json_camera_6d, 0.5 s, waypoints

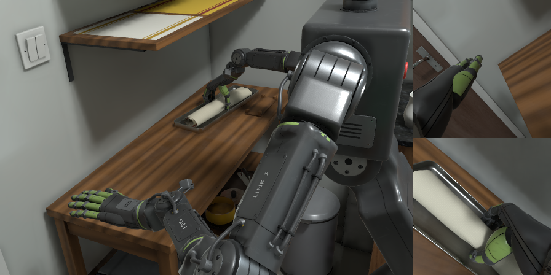R 42 -122 1646, 6 89 46, -89 -16 42, 61, tips 14 8 124, 21 84 125, 4 84 125, -13 84 122, -28 85 109. L -216 206 975, -39 66 64, 81 58 -11, 30, tips 55 -104 74, 27 -143 97, 4 -153 102, -18 -145 98, -40 -123 85. Base. Camera 680, -5 -88 -46
{"right": {"position": [0.042, -0.122, 1.646], "rotation": [-0.446, 0.437, -0.781, -0.893, -0.155, 0.423], "gripper": 0.061, "thumb": [0.014, 0.008, 0.124], "index": [0.021, 0.084, 0.125], "middle": [0.004, 0.084, 0.125], "ring": [-0.013, 0.084, 0.122], "little": [-0.028, 0.085, 0.109]}, "left": {"position": [-0.216, 0.206, 0.975], "rotation": [0.441, -0.472, 0.763, 0.807, 0.580, -0.108], "gripper": 0.030, "thumb": [0.055, -0.104, 0.074], "index": [0.027, -0.143, 0.097], "middle": [0.004, -0.153, 0.102], "ring": [-0.018, -0.145, 0.098], "little": [-0.040, -0.123, 0.085]}, "base": [0.000, 0.000, 0.000]}

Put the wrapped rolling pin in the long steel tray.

{"right": {"position": [0.040, -0.149, 1.632], "rotation": [-0.445, 0.438, -0.781, -0.893, -0.154, 0.423], "gripper": 0.059, "thumb": [0.015, 0.009, 0.125], "index": [0.021, 0.083, 0.125], "middle": [0.004, 0.084, 0.125], "ring": [-0.013, 0.084, 0.121], "little": [-0.028, 0.086, 0.109]}, "left": {"position": [-0.216, 0.206, 0.975], "rotation": [0.440, -0.472, 0.764, 0.809, 0.578, -0.109], "gripper": 0.030, "thumb": [0.055, -0.104, 0.074], "index": [0.027, -0.143, 0.097], "middle": [0.004, -0.153, 0.102], "ring": [-0.018, -0.144, 0.099], "little": [-0.040, -0.123, 0.085]}, "base": [0.000, 0.000, 0.000]}
